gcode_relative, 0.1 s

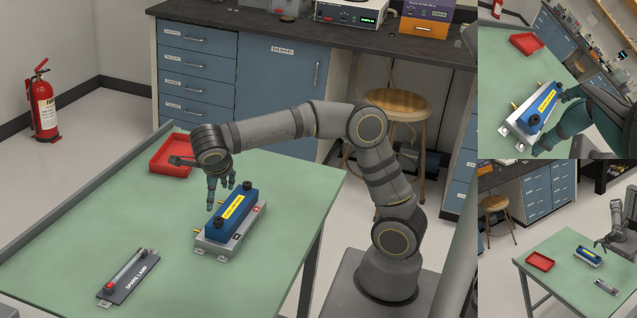R 453 94 160, 2 0 -100, 3 -100 0, 81, tips 13 -10 103, 18 89 104, 3 90 105. Base. Camera 43 1015 842, 32 -80 -50, -92 -40 5

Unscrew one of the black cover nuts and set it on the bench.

G91 G1 X0.0 Y0.0 Z0.0 A0.0 B0.2 C-0.1 S80.6
